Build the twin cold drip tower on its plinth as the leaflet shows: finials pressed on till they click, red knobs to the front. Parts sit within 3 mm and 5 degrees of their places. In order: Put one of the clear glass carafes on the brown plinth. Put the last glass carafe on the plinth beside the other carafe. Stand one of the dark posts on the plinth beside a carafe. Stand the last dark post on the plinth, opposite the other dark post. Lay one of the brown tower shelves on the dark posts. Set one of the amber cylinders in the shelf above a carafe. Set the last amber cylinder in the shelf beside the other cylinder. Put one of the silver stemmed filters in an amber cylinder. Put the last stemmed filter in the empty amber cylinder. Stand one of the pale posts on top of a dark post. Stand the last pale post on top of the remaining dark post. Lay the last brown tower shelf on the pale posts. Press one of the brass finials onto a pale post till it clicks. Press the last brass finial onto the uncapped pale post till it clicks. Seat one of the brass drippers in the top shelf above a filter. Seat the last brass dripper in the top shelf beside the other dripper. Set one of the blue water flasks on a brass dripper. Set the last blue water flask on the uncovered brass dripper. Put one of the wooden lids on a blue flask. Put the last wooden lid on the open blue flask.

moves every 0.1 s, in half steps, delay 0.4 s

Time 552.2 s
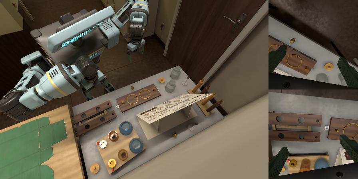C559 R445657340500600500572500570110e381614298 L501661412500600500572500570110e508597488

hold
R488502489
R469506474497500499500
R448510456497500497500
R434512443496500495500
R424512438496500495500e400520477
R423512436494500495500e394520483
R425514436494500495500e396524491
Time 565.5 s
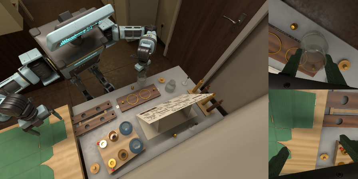C559 R387663291512598488572500570110e308635302 L512684392501600499572500570047e529645465

R500456500e502464499 L500456500e495468497
R500456500e503466501 L500456500e496468499
R500458500499500498500e503466501 L500458500e496468499
R500460500e501468502 L500460500498500501500e494468500
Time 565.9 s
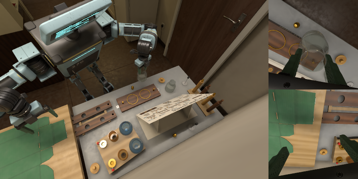C559 R387652291512598487572500570110e310628302 L512673392502600499572500570047e527640464

R500458500e504466501 L500458500e494468500
R500458500e504466501 L500456500e493468498
R500458500e504464501 L500458500e492466496
R498460501e504466501 L500460500e491466499
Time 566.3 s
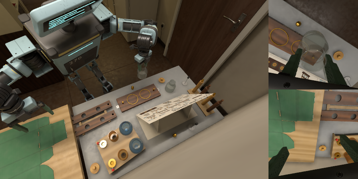C559 R387642291513598487572500570110e310621302 L512664391502600498572500570047e526633464

R500460500e504466501 L500458500e491466497
R500466500e505468503 L500464500e489472497
R499478498501500502500e501472504 L498480501503500501500e487476500
R499494498e503488503 L500496500e489492499
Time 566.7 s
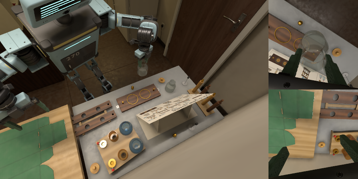C559 R387633291513598487572500570110e311613302 L512655391502600498572500570047e525626463

R502502499501500502500 Le495506497
hold
hold
hold
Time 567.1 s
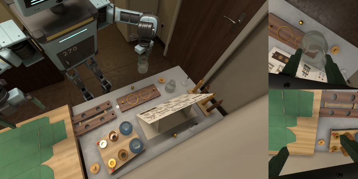C559 R387627291513598487572500570110e311608303 L512648392501600499571500570047e522621463

hold
B501502498
B505507493
B509513487
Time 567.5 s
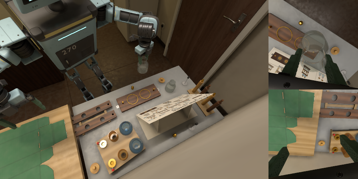C559 R387628291512599488572500570110e312609302 L512649391501600499572500570047e522622463

B513518481
B517523476
B521528471
B523531467
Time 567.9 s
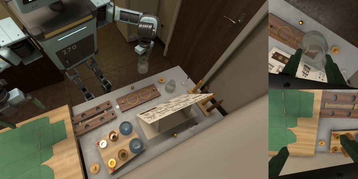C559 R387628291512598487572500569110e313609304 L513649390502600499572500569047e526622461

B525533465
R500500500 B526535464
B526535464
B526535463
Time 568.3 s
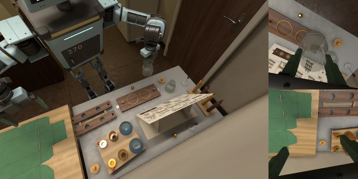C559 R390627293511598487578500563110e316609312 L523649382501600499578500563047e542622451

B525533465
B522530469
B519526473
B516521477
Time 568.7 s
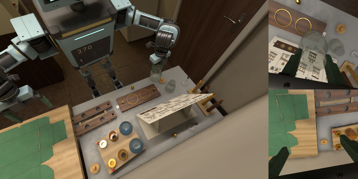C559 R394628295509598485584500554110e323609323 L536649369501600499584500554047e562622435

B512516482
B508511488
hold
hold
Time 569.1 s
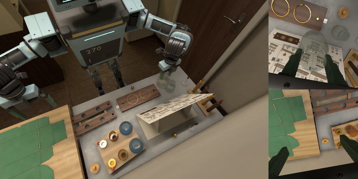C559 R397628297508598485589500547110e328609330 L545649358501600499589500547047e576622422

hold
hold
hold
hold
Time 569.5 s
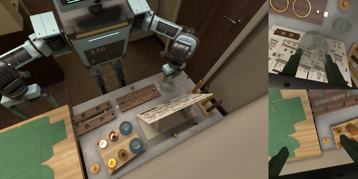C559 R398628297507599484590500544110e330609332 L548649354501600499590500544047e580622418

hold
hold
L479514500e501492497
L458530499e503484495
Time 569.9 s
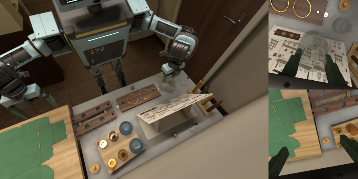C559 R398628297507598484590500544110e329609332 L547649354501600498590500544047e580622419

L439542499e500476487
L426550498e493488477
L420556500e483512468
L420556500
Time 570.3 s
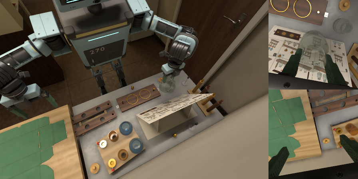C559 R398628297507598484590500544110e330609332 L545651354501600499590500544047e580620418

L420556500500500500500
L418558501
L420556500
L420556500
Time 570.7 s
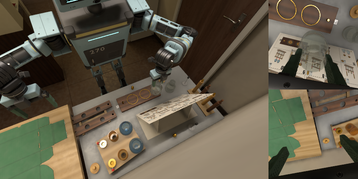C559 R398627297508598484590500544110e330609332 L529662354501600499590500544047e577622411

L420554500
L425552501
L437544499
L454534500e471518476
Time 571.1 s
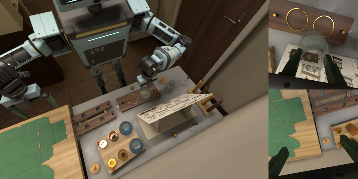C559 R398628297507598484590500544110e330609332 L511675354501600499590500544047e569631402

L475516502
L492504501
hold
hold
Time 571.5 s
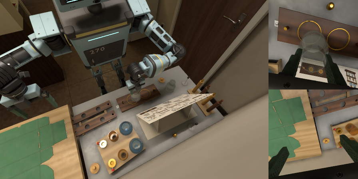C559 R397628297507598484590500544110e330609332 L496685354501600499590500544047e561637395

L497516505503500501500
L495532510
L497534509
L499526504
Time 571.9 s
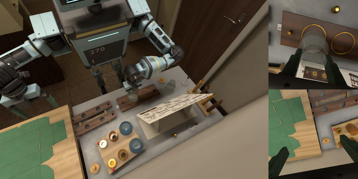C559 R398627297508598484590500544110e330609332 L495686354500600498590500544047e560638394

L501520502
L500516500
hold
L500504500
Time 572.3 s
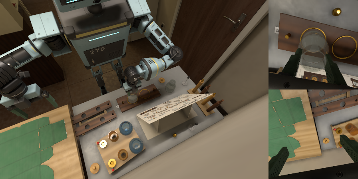C559 R398627297508598484590500544110e330609332 L494693356500600500590500544047e560641396

hold
hold
L500502500500500500519
L500500500
hold
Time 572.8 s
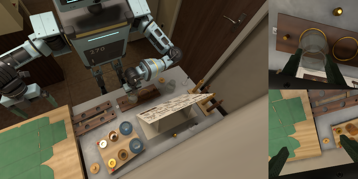C559 R398627297508598484590500544110e330609332 L494694356500600499590501544047e560642397

hold
hold
hold
hold
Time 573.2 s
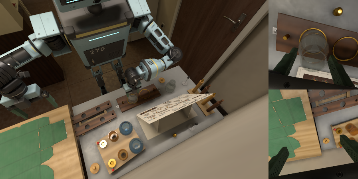C559 R398627297508598484590500544110e330609332 L494694356500600499590501544066e560642397

L500472500
L505444503
L526430510
L552432519501500502508
L576438526e556454549
L588452533e561456567
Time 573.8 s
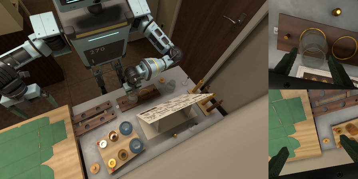C559 R398627297508598484590500544110e330609332 L494688356500600499590501544066e560639396

L597472534502500499500e558466582
L601492535e551474595
L599510536e544476599
L602524537
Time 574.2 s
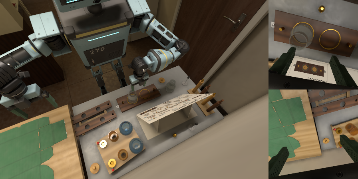C559 R398628297508598484590500544110e330609332 L509676361499600499590501544074e572631406

L599530536
L601530535
L599530536
L599530536
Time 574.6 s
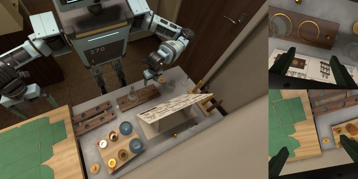C559 R398628297508598484590500544110e329609332 L530677369499600500590501544074e581626427

L599528536
L597528534
L581524529
L559518521
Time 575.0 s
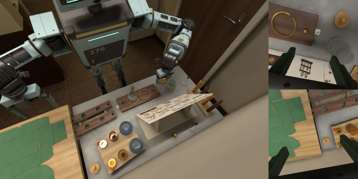C559 R398627297508598484590500544110e329609332 L552683376499600500590501544074e584622446

L533508511
hold
hold
hold
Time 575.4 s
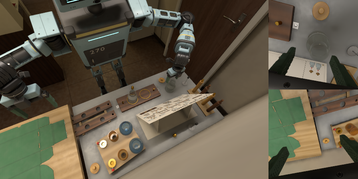C559 R398627297508598484590500544110e330609332 L569688383499600500590501543074e584618457

L500500500
L500502500
L499516498
L499532498500498500500
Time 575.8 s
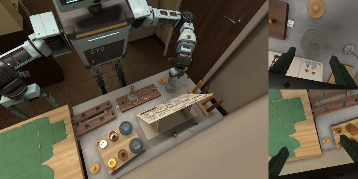C559 R398627297508598484590500544110e330609332 L571689383500600500590500544074e584618457

L499540498
L501540497
L502536499
L500528500499500498500
L500516500e501498496
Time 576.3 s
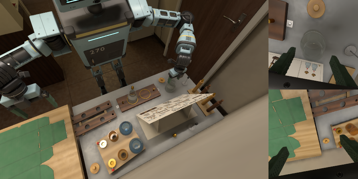C559 R398627297508598484590500544110e330609332 L571693383500600500590500544074e584620456

hold
hold
L499500503500500500460
L500500500500500500460
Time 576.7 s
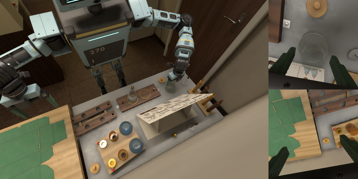C559 R398627297508598484590500544110e330609332 L571700383500600500590500544074e584622455

L500500500500500500460
L500500500500500500460
L500500500500500500490
L500500500500500500490
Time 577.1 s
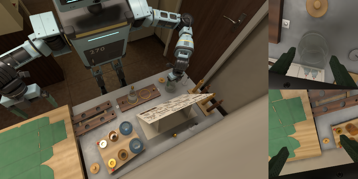C559 R398628297508598484590500544110e330609332 L571700383500600500590500544060e584622455

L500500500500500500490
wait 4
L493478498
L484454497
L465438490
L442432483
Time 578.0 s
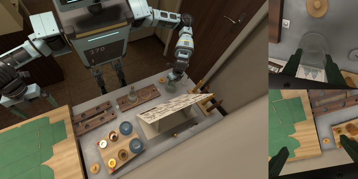C559 R398627297508598484590500544110e329609332 L571700383500600500590500544047e584622455

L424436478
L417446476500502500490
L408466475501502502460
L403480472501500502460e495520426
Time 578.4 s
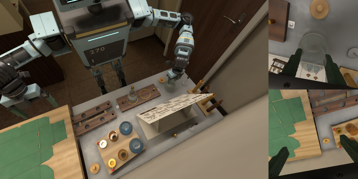C559 R398627297508598484590500544110e330609332 L566690381501600500590500545048e584620454

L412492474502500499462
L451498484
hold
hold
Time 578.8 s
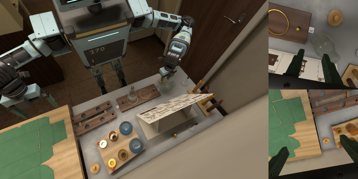C559 R398627297507598484590500544110e330609332 L547680376500600499590500544031e584623441

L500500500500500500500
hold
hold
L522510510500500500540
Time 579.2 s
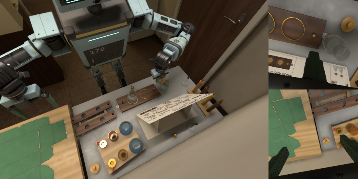C559 R398627297508598484590500544110e330609332 L538680373501600500590499544000e583625435

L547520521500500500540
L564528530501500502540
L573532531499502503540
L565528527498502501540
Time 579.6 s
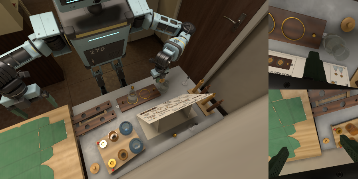C559 R397628297508598484590500544110e330609332 L538680373501600500590499544000e583625437

L547520521500500500529
L525512511
L509504503
hold
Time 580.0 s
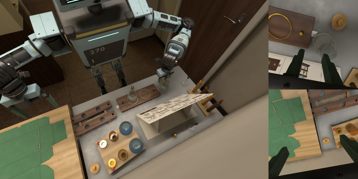C559 R398627297508598484590500544110e330609332 L552686379500600500590500543052e584622450

hold
L506516498
L510532499
L510540499
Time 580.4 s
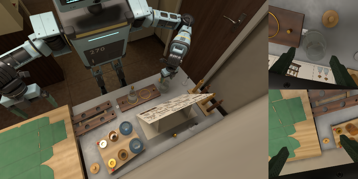C559 R398628297508598484590500544110e330609332 L557688381500600500590500543074e584621452

L506540498
L502536499
L500528500
L500514500
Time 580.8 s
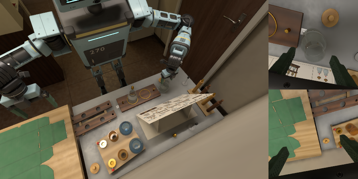C559 R398627297508598484590500544110e330609332 L558692381500600500590500543074e584623452

hold
hold
L500500500500500500460
L500500500500500500460
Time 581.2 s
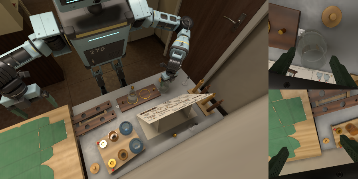C559 R398627297508598484590500544110e330609332 L558699381500600500590500543074e583625451

L500500500500500500460
L500500500500500500460
L500502500500500500490
L500502500500500500490
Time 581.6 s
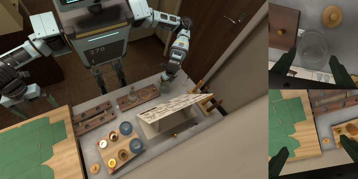C559 R398627297508598484590500544110e330609332 L559699381500600500590500543057e583625451

L500502500500500500490
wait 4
L500480500
L500456500
L497432499
L491418497497500499500e506468505
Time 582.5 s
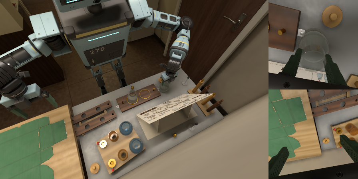C559 R398627297508598484590500544110e330609332 L558699381500600500590500543047e583625452

L465428490
L439452480
L418478472500502500500
L410492468497500499500
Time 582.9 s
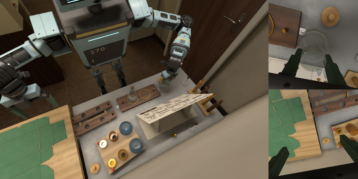C559 R398627297508598484590500544110e330609332 L558689381500600500590500543047e584620453

L406498467497500499500
L406500469e483530413
L409504470498500501500e476528411
L416512472498500501500e472530419
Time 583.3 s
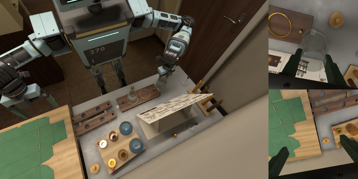C559 R398628297507599484590500544110e330609332 L544680376501600498590500543047e584624441

L441526479
L469536489497500499500
L489526497
hold
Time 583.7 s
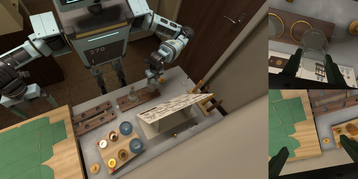C559 R398628297507598484590500544110e330609332 L524680370501600497590500543047e579630422

L500500500
hold
L502502499
L502516499497500499500
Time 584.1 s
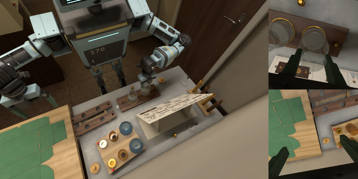C559 R398627297507598484590500544110e330609332 L518686368502600496590500543047e576634419

L504532499495500497500
L502534499495500497500
L500526500
L500520500
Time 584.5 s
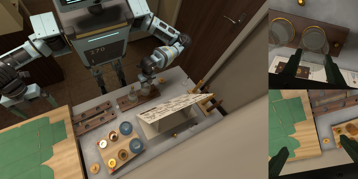C559 R398627297508598484590500544110e330609332 L518687367502600495590500543047e576635419

L500518500
L500510500
hold
hold
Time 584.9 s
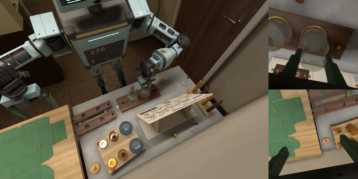C559 R398627297508598484590500544110e330609332 L519694367504600493590500543047e576637421

L499504498500500500519
L499502498
L500498500
hold
hold
